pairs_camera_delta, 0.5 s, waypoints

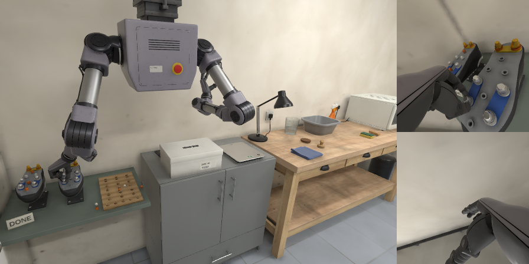R 99 -338 1372, 66 -74 10, -72 -59 37, 96, tips 15 -12 123, 26 105 124, 5 106 125, -16 106 122, -40 102 103. L -664 234 1120, -3 94 35, 100 4 -4, 5, tips 15 -31 125, 22 -60 126, 5 -43 74, -11 -40 66, -27 -38 59. Base. Camera 813, 3 -94 -34

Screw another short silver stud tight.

R: position x=+0 y=+0 z=+0 | L: position x=-2 y=+0 z=+1 rotation rx=-1.2 ry=+26.1 rz=+10.0 grip=-5 thumb thumb_x=+4 thumb_y=-31 thumb_z=-13 index index_x=-2 index_y=+30 index_z=-16 middle middle_x=+0 middle_y=+0 middle_z=-5 ring ring_x=+0 ring_y=+0 ring_z=-5 little little_x=+0 little_y=+0 little_z=-3 | base forward=+0 left=+0 turn_left=+0.0
